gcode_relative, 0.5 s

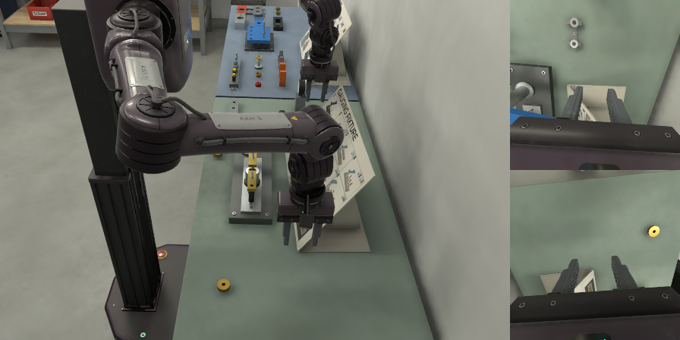R 412 -393 1043, 0 0 -100, -100 0 0, 50. L 497 204 1044, -1 1 -100, 100 0 -1, 37. Base. Camera 308 -1025 1754, 0 77 -64, 100 2 3

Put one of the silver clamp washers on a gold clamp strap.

T1 G91 G1 X0.3 Y0.3 Z0.0
T2 G91 G1 X40.7 Y31.6 Z-108.6 A-0.6 B0.1 C0.0 S36.6
